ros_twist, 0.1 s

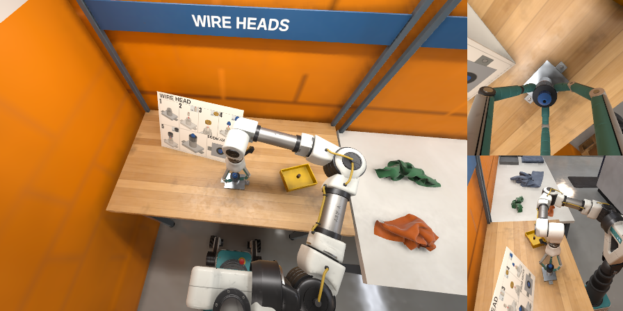R 452 22 72, 0 0 -100, -97 -22 0, 38, tips 0 -26 198, 21 12 199, -22 14 199. Base. Head 5 62. Camera 128 -1 904, 46 4 -89, 9 -100 0

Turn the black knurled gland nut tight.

twist: {linear: {x: 0.000, y: 0.000, z: 0.000}, angular: {x: 0.00, y: 0.00, z: -1.40}}
gripper: {position: 0.023}
thumb: {thumb_x: 0.000, thumb_y: 0.000, thumb_z: 0.000}
index: {index_x: 0.000, index_y: 0.000, index_z: 0.000}
middle: {middle_x: 0.000, middle_y: 0.000, middle_z: 0.000}
cmd_vel: {linear: {x: 0.000, y: 0.000}, angular: {z: 0.00}}
head: {pan: 0.00, tilt: 0.00}
